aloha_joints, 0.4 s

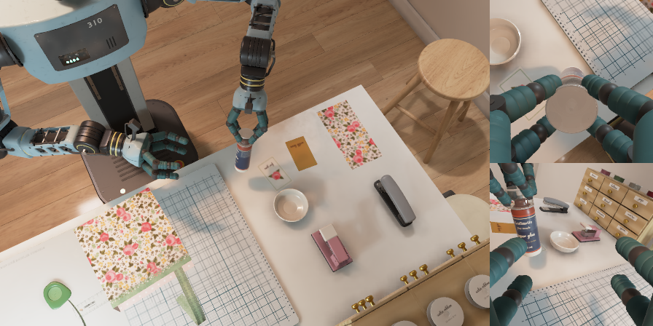R joints 6 22 -44 127 17 -32 73, 430 81 178, 61 78 -13, 76 -54 36, 71, tips 19 -44 131, 19 44 131, -19 44 131, -19 -44 131. L joints 0 67 6 130 76 -74 92, 449 263 172, 45 -35 -82, -57 -82 3, 15, tips 19 16 129, 19 -16 130, -19 -17 130, -19 17 130. Torso joints 637. Camera 925 0 1235, -35 19 -92, 47 89 1
[0.006, 1.169, 0.098, 2.275, 1.322, -1.296, 1.612, 0.13, 0.019, 0.016, 0.129, 0.019, -0.016, 0.130, -0.019, -0.017, 0.130, -0.019, 0.017, 0.130, 0.098, 0.381, -0.772, 2.219, 0.290, -0.553, 1.281, 0.64, 0.019, -0.044, 0.131, 0.019, 0.044, 0.131, -0.019, 0.044, 0.131, -0.019, -0.044, 0.131, 0.637]

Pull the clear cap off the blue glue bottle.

[0.167, 1.080, -0.121, 2.315, 1.280, -1.221, 1.518, 0.00, 0.018, -0.005, 0.119, 0.019, 0.018, 0.110, -0.019, 0.019, 0.108, -0.019, -0.019, 0.108, 0.045, 0.248, -0.847, 2.028, 0.129, -0.427, 1.215, 0.64, 0.019, -0.044, 0.131, 0.019, 0.044, 0.132, -0.019, 0.044, 0.132, -0.019, -0.044, 0.132, 0.637]
